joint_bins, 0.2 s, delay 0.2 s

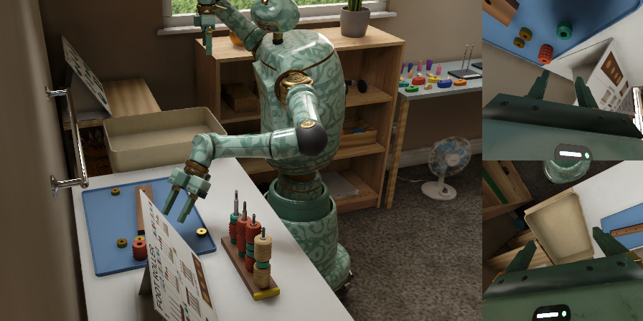R joints 144 31 -82 109 -93 129 -141, 352 -102 411, 1 -1 -100, -1 100 -1, 110. L joints 96 87 -95 114 65 -80 105, 514 541 128, 50 45 -74, -66 75 0, 50. Torso joints 229. Base. Camera 522 1743 933, -14 -87 -47, -99 16 1

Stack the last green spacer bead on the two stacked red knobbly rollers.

128 128 128 128 128 128 128 255 120 122 125 122 119 135 136 116 128 128 128 128
